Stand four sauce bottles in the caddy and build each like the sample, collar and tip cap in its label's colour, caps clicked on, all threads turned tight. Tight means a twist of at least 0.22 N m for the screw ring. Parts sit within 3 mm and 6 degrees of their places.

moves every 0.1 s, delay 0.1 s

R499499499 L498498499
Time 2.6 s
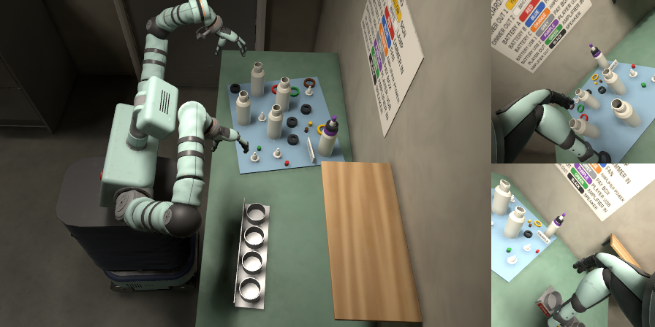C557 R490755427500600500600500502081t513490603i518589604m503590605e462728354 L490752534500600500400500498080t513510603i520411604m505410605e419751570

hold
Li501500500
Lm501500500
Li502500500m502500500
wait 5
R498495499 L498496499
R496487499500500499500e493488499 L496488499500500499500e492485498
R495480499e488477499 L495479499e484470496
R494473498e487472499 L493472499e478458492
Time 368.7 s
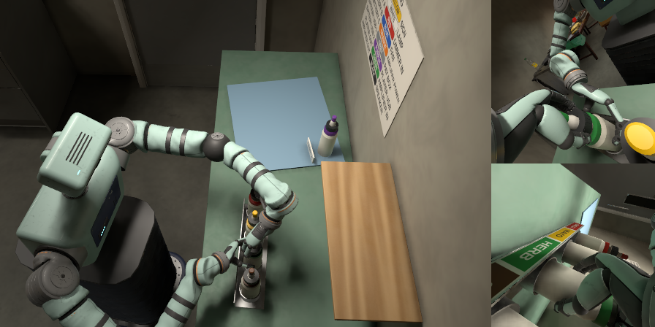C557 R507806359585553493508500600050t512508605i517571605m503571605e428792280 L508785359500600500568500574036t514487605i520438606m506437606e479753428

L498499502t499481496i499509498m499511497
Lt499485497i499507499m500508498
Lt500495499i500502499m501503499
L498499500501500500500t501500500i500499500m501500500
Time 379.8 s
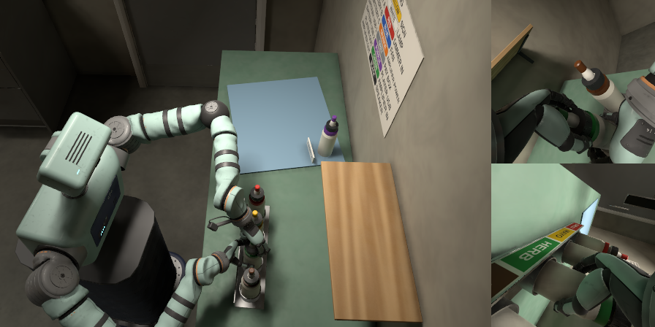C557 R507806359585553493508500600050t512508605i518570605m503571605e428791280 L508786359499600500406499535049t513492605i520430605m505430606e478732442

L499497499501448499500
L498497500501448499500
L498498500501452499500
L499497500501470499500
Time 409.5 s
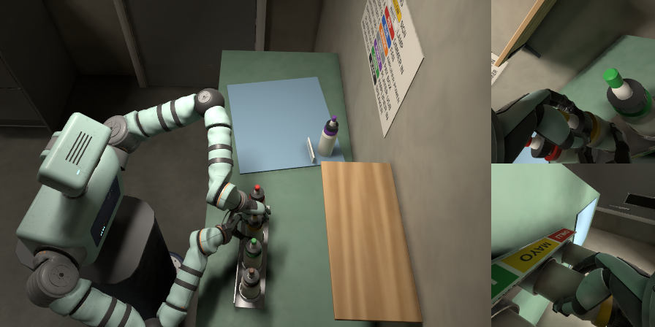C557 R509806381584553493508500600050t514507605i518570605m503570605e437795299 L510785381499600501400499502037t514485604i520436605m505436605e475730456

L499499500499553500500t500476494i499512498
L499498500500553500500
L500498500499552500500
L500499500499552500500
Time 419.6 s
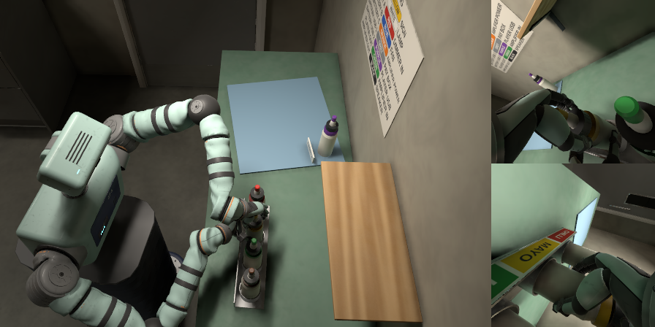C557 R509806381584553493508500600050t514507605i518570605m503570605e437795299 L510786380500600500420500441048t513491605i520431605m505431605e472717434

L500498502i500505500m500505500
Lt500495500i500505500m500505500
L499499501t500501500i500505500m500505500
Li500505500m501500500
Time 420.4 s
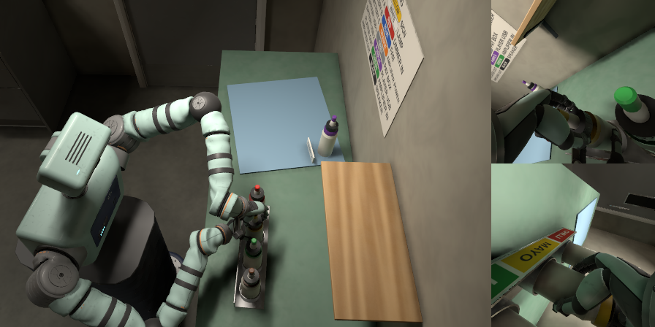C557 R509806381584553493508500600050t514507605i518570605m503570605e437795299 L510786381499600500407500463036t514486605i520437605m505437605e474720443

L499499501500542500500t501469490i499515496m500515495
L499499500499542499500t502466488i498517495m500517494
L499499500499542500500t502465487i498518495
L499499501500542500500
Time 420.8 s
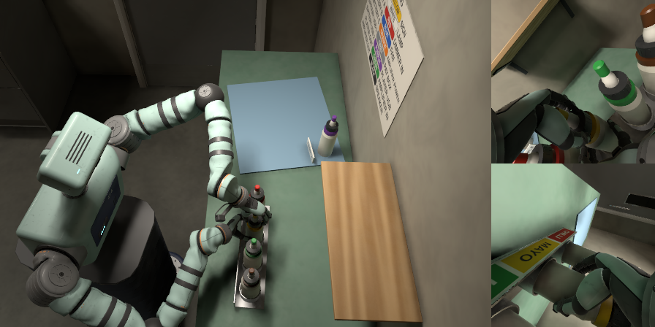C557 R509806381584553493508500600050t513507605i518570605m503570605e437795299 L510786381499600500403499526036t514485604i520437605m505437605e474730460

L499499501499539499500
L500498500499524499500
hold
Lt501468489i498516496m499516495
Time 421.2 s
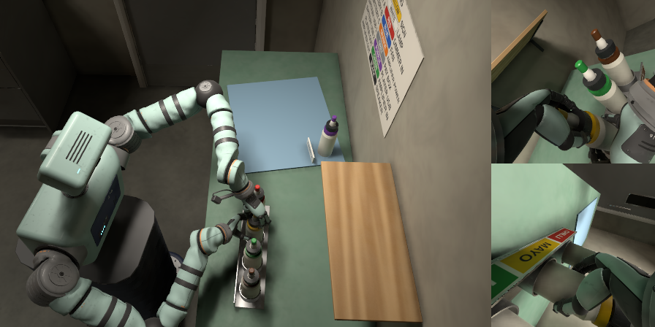C557 R509806381584553493508500600050t513507605i518570605m503570605e437795299 L510786381500600500419500559036t514485604i521438605m505437605e473735467

Lt500475493i498512497m500512496
L498498500500502500500
L498498499500508500500
L499499498499514500500
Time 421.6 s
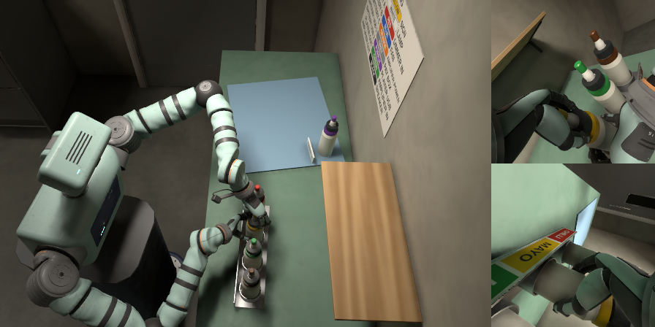C557 R509806381584553493508500600050t513507605i518570605m503570605e437795299 L510786381500600500423500564036t514486604i520437605m506436605e473735467

L499499499499517500500
L499498500500518500500t500473493i498513497m499513496e500505502
L499498499500518499500t501470491i498515497m499515495
L498499499499518499500t501468489i498516496m499516494
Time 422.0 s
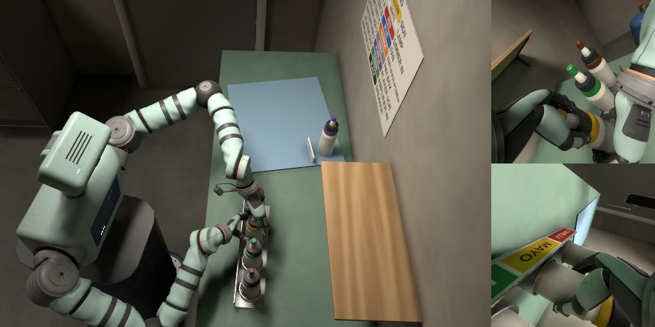C557 R509806381584553493508500600050t513507605i518570605m503570605e437795299 L510786381500600500445500584036t513486604i520437605m505437605e472738469

L498499499499517500500m500516495
L499498499500517500500t502465487i499518495m500517494
L499498499500518500500
L499499499500518500500
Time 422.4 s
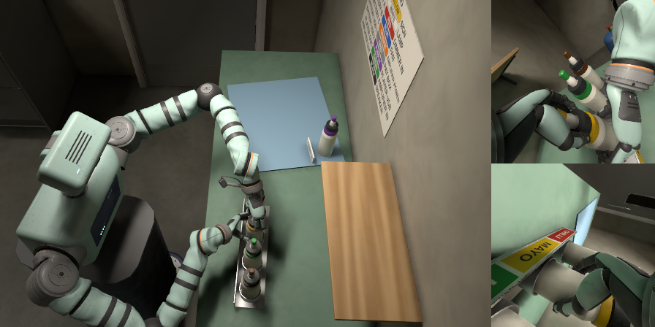C557 R509806381584553493509500600050t513507605i518570605m503570605e437795299 L510786381500600500466500594036t513485604i521438605m505436605e473742469

L499499500500517500500m500518494
L499498499500517499500
L499499499499518499500
L498499499499518500500
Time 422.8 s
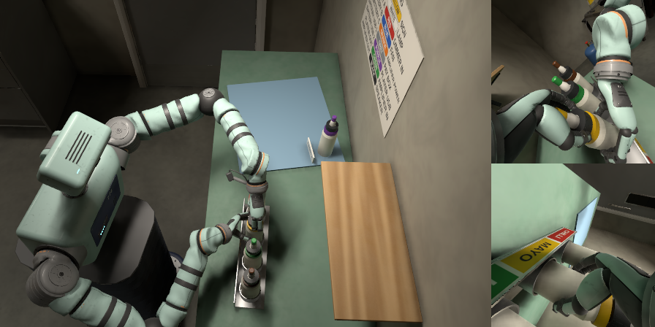C557 R509806381584553492509500600050t514507605i518570605m503570605e437795299 L510786381500600500492500600035t517485604i521437605m505438605e474746467

L498499499500518500500t497465487m500516494
L499499499500517500500
L499499499500513500500t494465487i498518495
R499498500500500500500 L498499500500495500500
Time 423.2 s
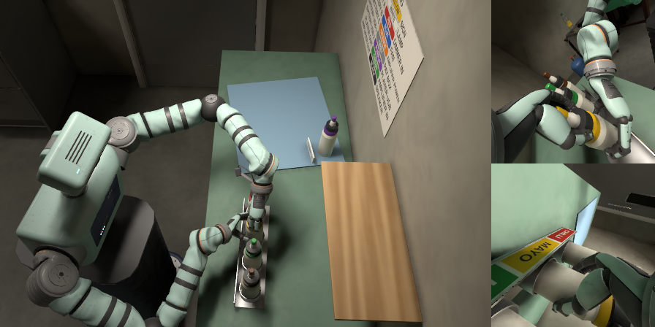C557 R509806381584553492509500600050t514507605i518570605m503569605e437795299 L510786380500600500515500599035t520485604i520437605m504439605e476748463

L498498500t491465487
hold
R499499499
hold
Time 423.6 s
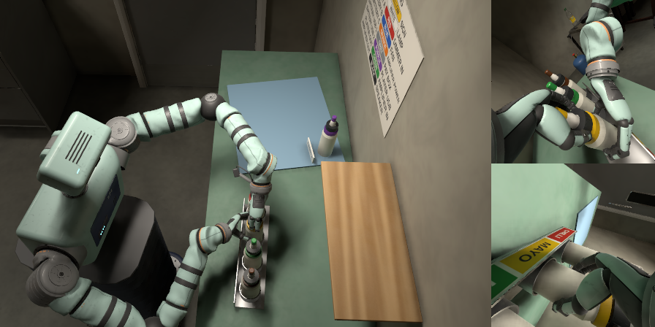C557 R509806381584553491510501599050t514507605i518570605m503569605e437796300 L510786381500600500506500600035t517485604i520437605m504438605e475748465

L499499499500503499500t493465487
L499499499500508499500
L499499499500512500500
L499499499500514500500t492465487m501516494
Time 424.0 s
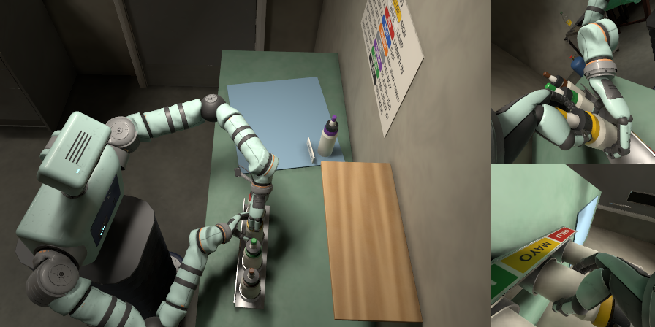C557 R509806381584553491511501599050t514507605i518570606m503569605e437796300 L510786381500600500515500599035t517485604i520437605m504438605e476748463

Rt500536490i499476496 L499499499500512500500
R499498499500500500500 L499499499500496500500t491466487
hold
hold
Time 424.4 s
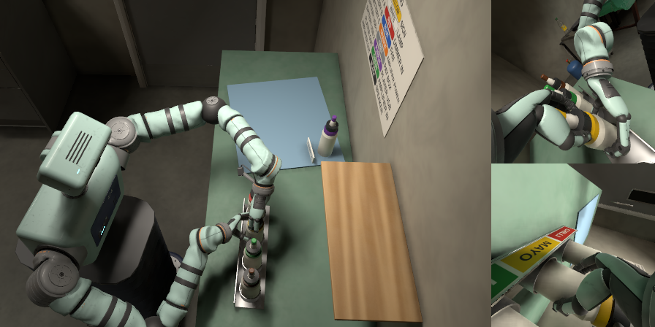C557 R509806381584553489512501599050t514508604i517570606m503570605e437796300 L510786380500600501516499599035t515485604i521437605m504437605e476749463

hold
Lt492466488
L499499500500503500500
R498499500 L498499500499508500500
L498499500499512500500
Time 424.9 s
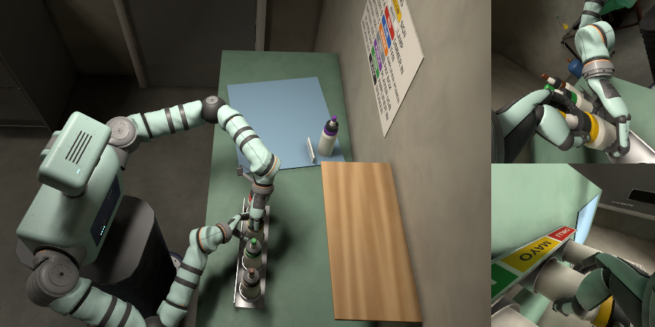C557 R509806381584553489512501599050t514508604i517571606m503570605e437796300 L510786381500600501518499598035t514485604i521438605m504437605e476749462

Rt499535491i501475495m501485496 L499499500500514500500
L499499499500513500500
hold
Lt490466487i498516496
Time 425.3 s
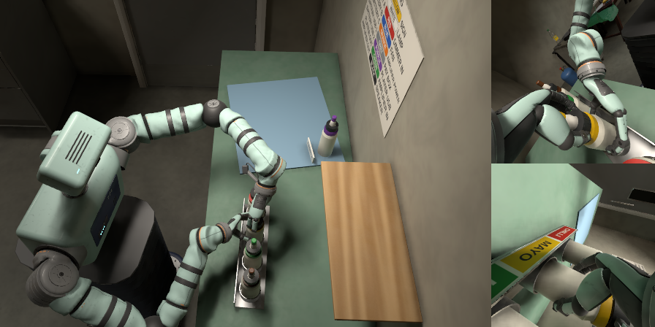C557 R510806381584553489513501599050t514508604i517571606m502570605e437796300 L510786381500600500533500594035t516485604i520438605m504437605e477750459

hold
L499499500500503500500
hold
Rt498534491
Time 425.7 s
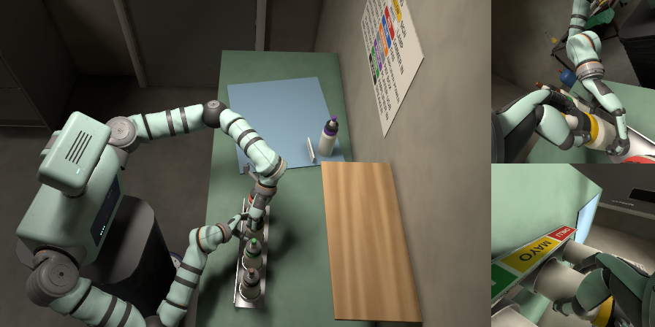C557 R510806381584553489513501599050t514508604i517571606m502570605e437796301 L510786381500600500534500594035t516485604i520438605m504437605e477750459

R499498499500500500500 L498499499t489466487m502518494
hold
hold
hold
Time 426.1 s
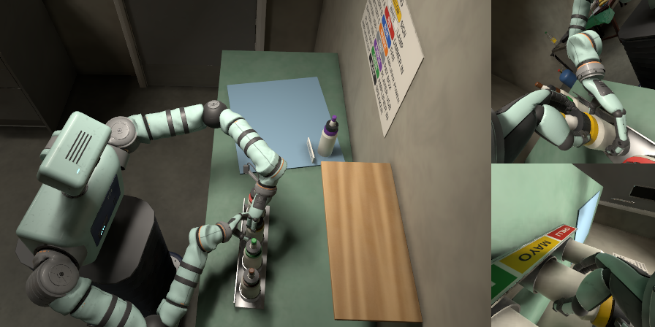C557 R510806381584553487515501599050t514508604i517571606m503570605e437796301 L510786381500600500534500594035t515485604i520438605m505436605e477750459

R499498499500500500500
Rt497534491
hold
hold
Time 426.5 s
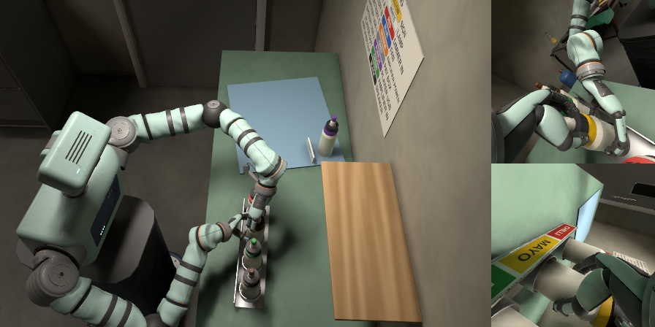C557 R510806381583553486516501599050t514508604i517571606m502570605e437797302 L510786381500600500535500594033t510484604i520442605m506436606e477750459

Li499512497
Rt497523496i500483498m501490498 Lt496477493i499507498m500513496
R496499500500496500500t499506500i500496500m500497500 Lt499495499i500502499m500503499
R496499500500494499500t500499500i500501500m500501500 Lt500501500i500499500m500499500
Rt500499500i501502500m500502500 Lt499502500i499499500m500499500
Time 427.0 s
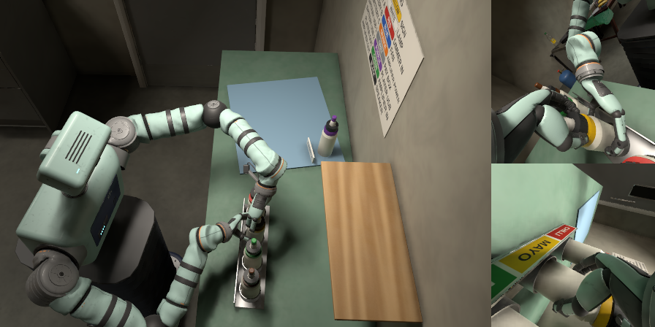C557 R509806381584553490512501599054t514506604i517572606m502571606e437796300 L510786381500600500535500594036t511486604i521440605m506434606e477750459

R497498499500498500500t500499500i501502500m500502500 Lt499501500i499498500m500498500
Rt500499500i500502500m500502500 Lt499502500i500497500m500498500
Rt500493500i500507500m500506500 L499499500t500507500i500492501m500494500
Rt500490500i500509500m501510500 Lt501510500i500489501m500492500
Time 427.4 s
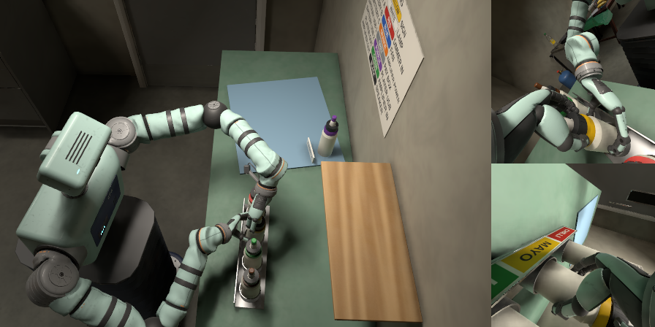C557 R509806381584553490511501599059t514503604i517576606m502574606e437796300 L510786381500600500536500593042t510489604i520436605m506431606e477750459

Rt499492500i500509500m501508500 Lt502507500m499495499
R499499500t499497500i500504499m501504499 Lt502503500i500495500m499498500
Ri500499499 Lt501500500
Rt500501500
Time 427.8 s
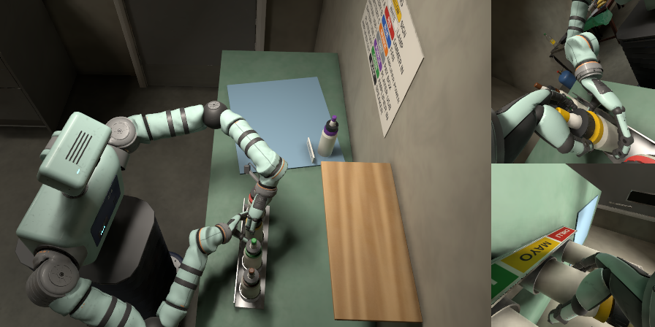C557 R509806381584553490511501599073t513496604i518582605m503582605e437796300 L510786381500600500536500593056t512495604i520428606m505426606e477750459

Rt500501500i500499500
hold
hold
R499498500
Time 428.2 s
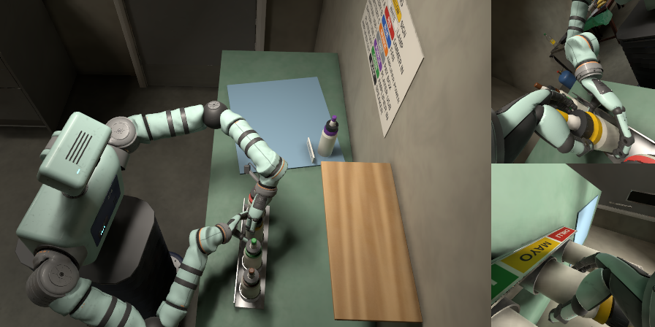C557 R509806381584553490511501599072t513497604i517582605m503582605e437796300 L510786381500600500536500593055t512495604i520427605m505426606e477750459

R496498500 L499495500500496500500
R487499501 L499486500500484500500
R478499503500499500500 L498477499500473499500
R472498506 L497473500500469499500
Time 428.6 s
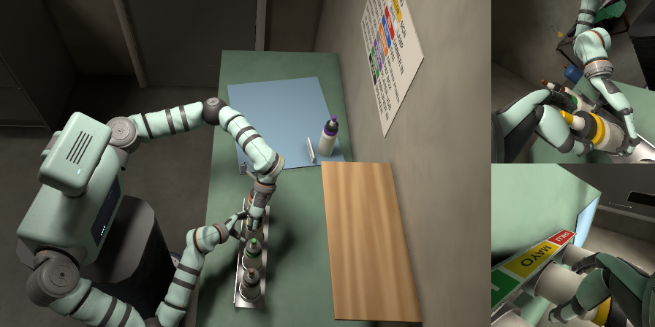C557 R504806382584553491510501599072t513497604i517582605m503582605e435798299 L510781381500600501514499599055t512495604i520427605m505426606e476746463

R474499511 L498473500499467500500
R484499520 L499473500499467500500
R493499528 L499475502499467500500
R498499530500499500500 L500479505500467500500
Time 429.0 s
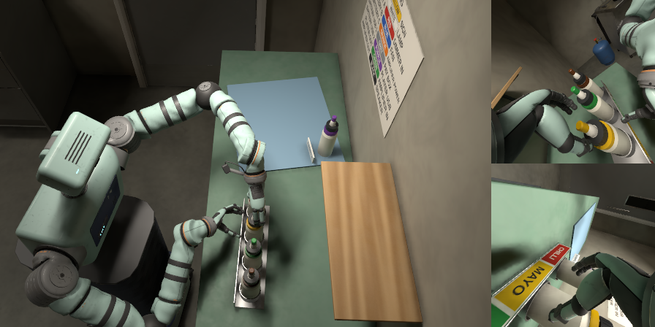C557 R497806390584553491510501599072t513497604i517582605m503582605e435801306 L510770381500600500463500593055t512495604i520427605m505426606e472735469

R501499530 L500484509500467500500
R505498528501499500500 L500489513500466500500
R510498524 L500494518500466500500
R519498514 L500499522500467500500
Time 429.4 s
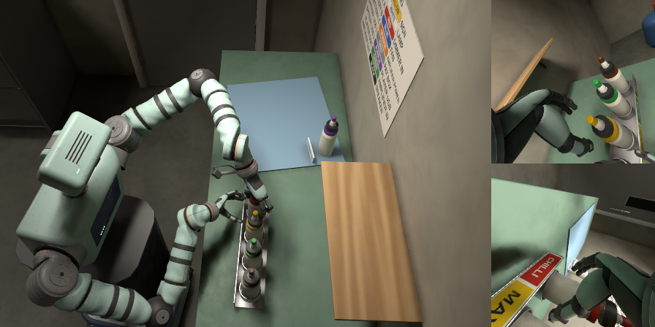C557 R500806403584553492509500600072t513497604i517582605m503582605e438800317 L511765387500600500422500563055t512495604i520427605m505426606e467725472

R525498505 L501502524500467500500e491485505
R523497500501499499500 L502503524500467500500
R516497498 L501503523500467501500
R507498497 L500502522500468501500
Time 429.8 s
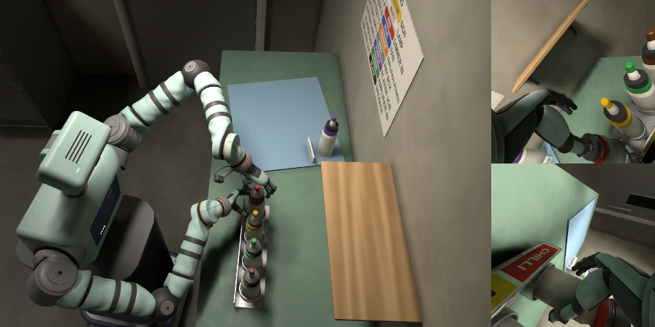C557 R510806405585553493508500600072t513497604i517582605m503582605e442795320 L512767398500600499401500517055t512495604i520427605m505426606e464719474

R501498498 L500501519501473500500
L500501511501486500500
L499500503501496500500
hold
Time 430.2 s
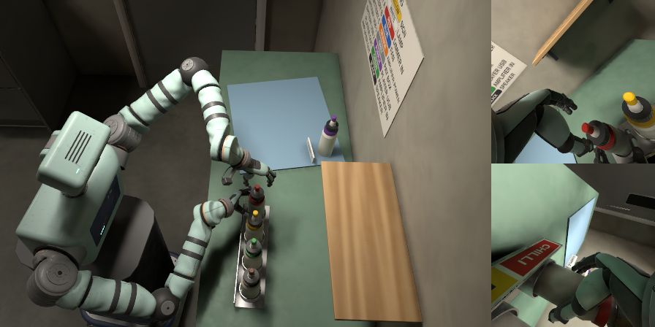C557 R510806404585553493508500600072t513497604i517582605m503582605e442795319 L513768404500600499400500492055t512495604i520427605m505426606e463717473

hold
hold
hold
L498498498
R499498499
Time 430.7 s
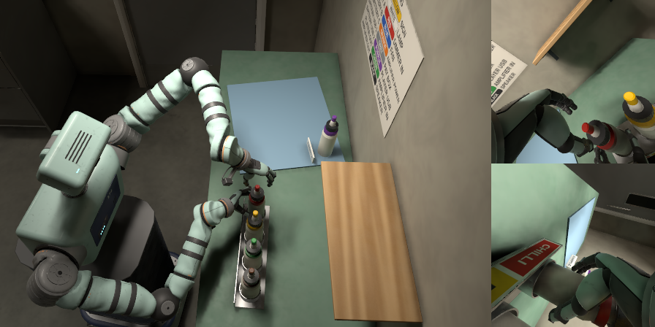C557 R510806404585553493508500600072t513497604i517582605m503582605e442795319 L512768404500600500400500492055t512495604i520427605m505426606e463717473

hold
hold
R500498498t500502500i500499500m500498500 L498504499500494500500
R501498498t500506500i500496500m500495500 L498511499500488500500
Ri500496500m500495500 L498514499500486500500
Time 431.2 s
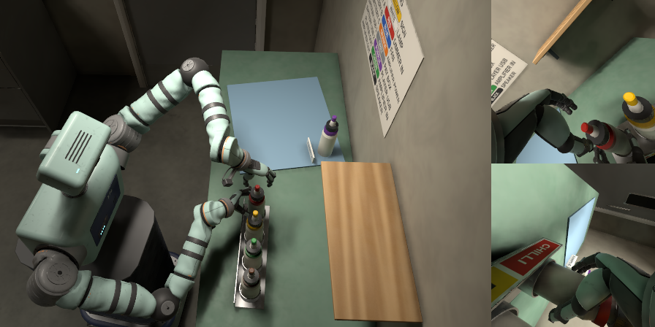C557 R511806404585553493508500600070t513498604i517581605m503581605e442794319 L512770404500600500401500486055t512495604i520427605m505426606e464716470

Rt500505500i500496500m500495500 L498514500500485500500
Rt500505500i500496500m500495500 L498513500501485500500
Rt500505500i500496500m500495500 L498514500501485500500
Rt500505500i500496500m500495500 L498514499500485500500
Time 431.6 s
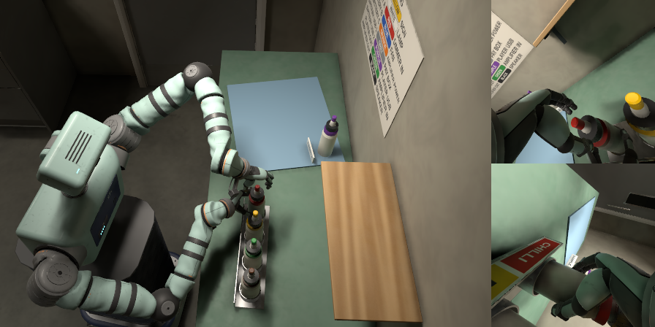C557 R511806404585553493508500600058t513505604i517575605m503574605e442794319 L512777404500600500407500464055t512495604i520427605m505426606e467716464

Rt500505500i500496500m500499500 L498513499500485500500
Rt499500500i500496500 L499512499500487500500
R499498499t500506500m500498500 L499510499500489500500
Rt501520498i500488499m500492499 L498505499501493500500
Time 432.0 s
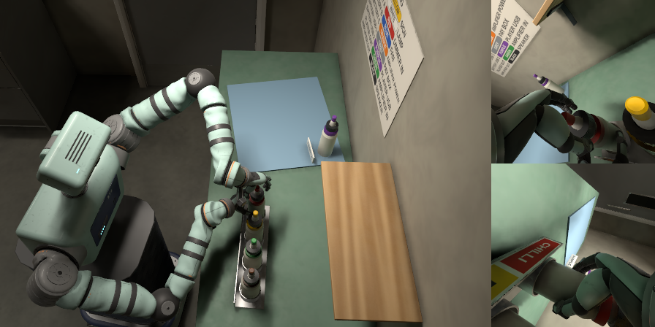C557 R511806404585553493508500600054t513506604i517573605m503573605e442794319 L512784404500600500418500443055t512495604i520427605m505426606e469716458

Rt502534493i500480498m500488498
Rt503536491i500477497m500487498
Rt503536490i499476496m500485497 L499498500
Lt500496501i500502500m500503500
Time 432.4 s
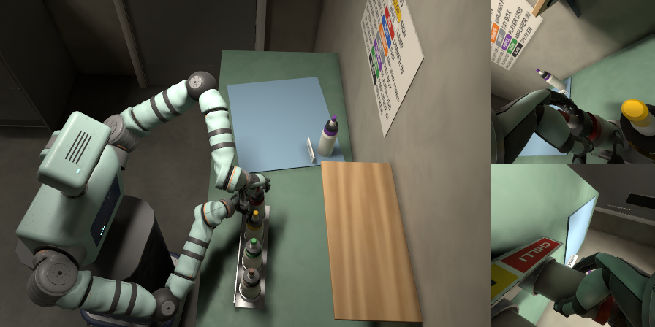C557 R511806404585553493508500600050t513509604i518572605m503572605e442794319 L512784404500600501419500441055t512495604i520427605m505426606e469716456

L499498500499500500500t500493501i500504500m500505500
Ri500475496m501485497 L499498501t500494500i500504500m500505500
Li500505500m500505500
Lt500497500i500505500m500505500
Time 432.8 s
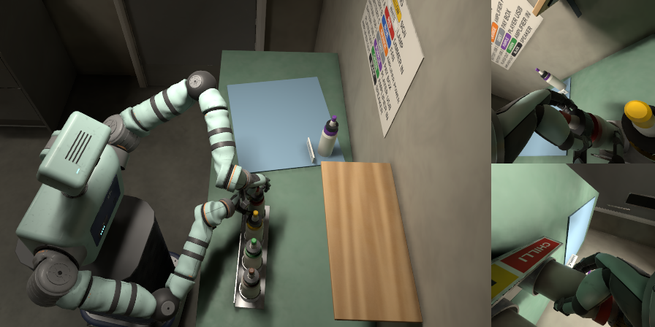C557 R511806404585553493508500600050t513509604i518572605m503572605e442794319 L512784404500600500419499441045t512489605i520432606m505432606e469716457

Lt500496500i500505500m500505500
Li500505500m500506500
L499499499t500501500i500501500m500506500
L499499499500504500500t501494499i500503499m500503499
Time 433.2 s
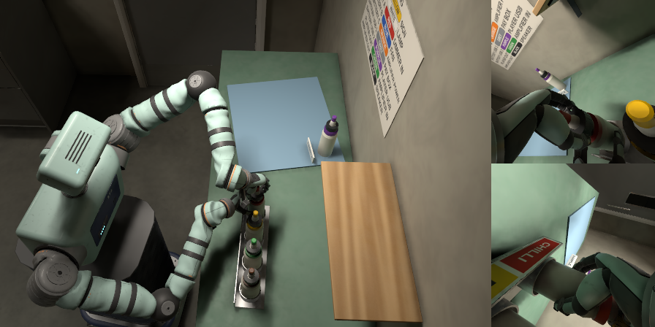C557 R511806404585553493508499600050t513509604i518572605m503572605e442794319 L512784404500600500419500441040t512489605i520436606m505437606e469716457

L499499499500522500500t501483497i499507498m500506497
L499499499500541500500t502475494i499510498m500509496
L498499501499549499500t501475494i499511498m500511496
L498498501499551499500t501475494i499512498
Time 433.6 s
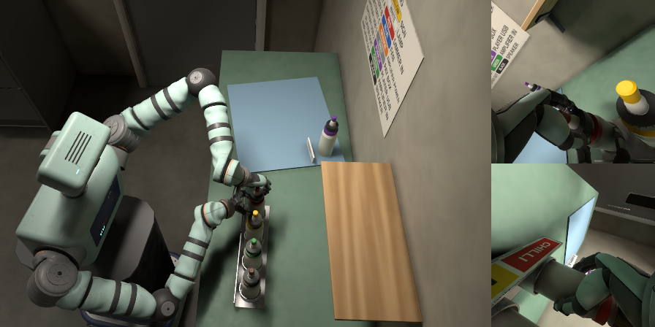C557 R511806404585553494508499600050t514509604i518572605m503572605e442794319 L512785404499600500402499480037t513486604i520437605m505437605e467723471

L499498500500552500500m500512497
L499498499500552500500e486515528
L499498499499551500500
L500499500499551500500
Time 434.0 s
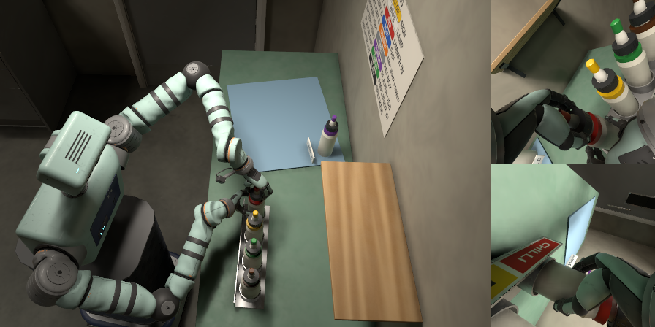C557 R511806404585553494508499600050t514509604i518571605m503571605e442794319 L512785404499600501416499555036t513486604i521437605m505437605e461730484

L500499500499551499500
L500499500499551500500
L500498500499552500500
L499498499499548500500
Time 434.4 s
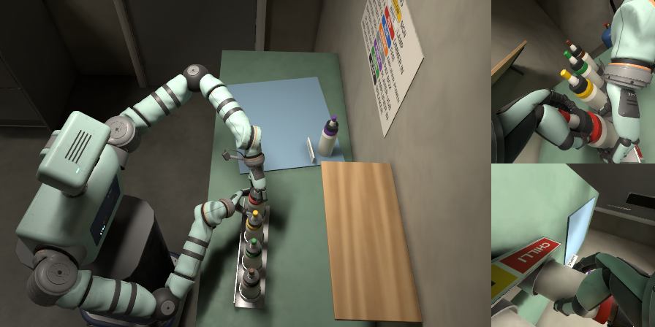C557 R511806404585553493508500600050t513509604i519571605m503572605e442794319 L512785404500600501489499599036t513486604i521437605m505437605e465739483

L499498498499530500500
hold
L498498499
hold
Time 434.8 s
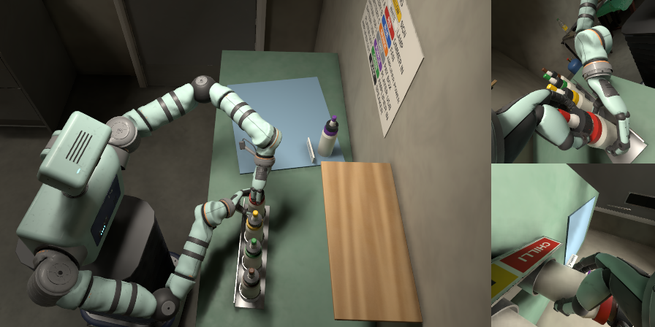C557 R511806404585553493508499600050t513509604i519571605m503572605e442794319 L512785404500600499515501599036t513486604i521437605m505437605e468742479

Lt501481496i498509498m500509497
L499498499500500501500t500494499i499503499m500503499
L498498499501500501500t500501500i500499500m500499500
Lt500501500m500499500
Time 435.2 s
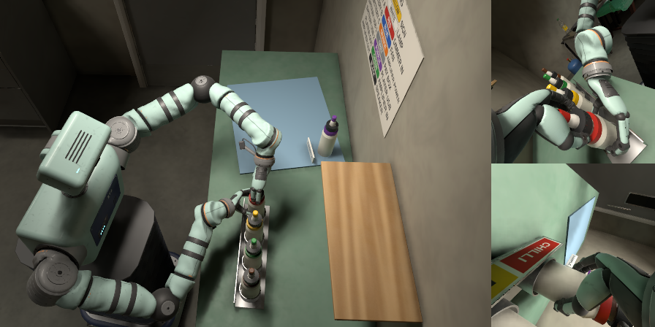C557 R511806404585553493508499600050t513509604i519571605m503572605e442794319 L512785404499600500515501599038t513486604i520436605m505436605e468742479

L498498499500497500500t500501500i500498500m500498500
L499499499500479500500t500502500i500498500m500498500
L499499499501459500500t500505500i500494500m500495500e485484517
L498498500501451499500t500505500i500496500
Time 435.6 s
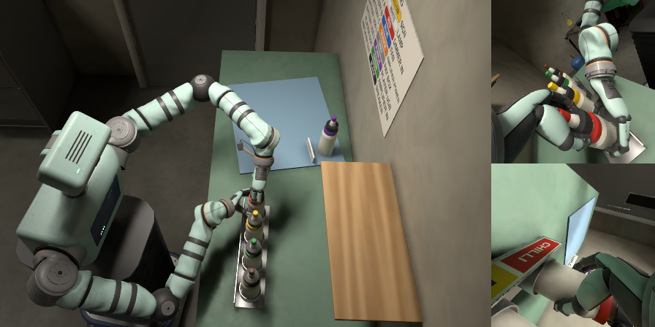C557 R511806404585553494508499600050t513509604i519571605m503572605e442795319 L512785404499600501492499600043t513489604i521433605m505433605e464738483

L498497499500450499500t500503500
L498497499499450499500t500501500
L498498499500450499500t500499500
L499498498500449499500
